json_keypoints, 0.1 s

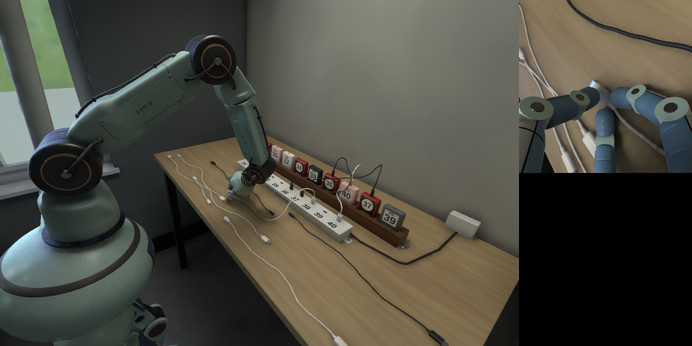R 447 108 17, -2 71 -71, 2 -71 -71, 12, tips 0 -15 147, 12 7 146, -12 6 146. Base. Camera 29 -621 556, 53 70 -48, 81 -59 3
{"arm": {"points": [449.7, 23.5, 101.6, 446.6, 119.8, 28.4, 447.3, 97.1, 5.6], "thumb": [0.0, -14.8, 146.9], "index": [12.2, 6.6, 146.1], "middle": [-12.1, 6.4, 146.3]}, "base": [0.0, 0.0, 0.000]}

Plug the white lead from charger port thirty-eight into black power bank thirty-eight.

{"arm": {"points": [450.4, 25.6, 96.7, 447.4, 119.1, 20.6, 447.9, 102.0, 3.4], "thumb": [0.0, -8.8, 146.9], "index": [9.2, 5.6, 147.2], "middle": [-8.1, 5.4, 147.3]}}
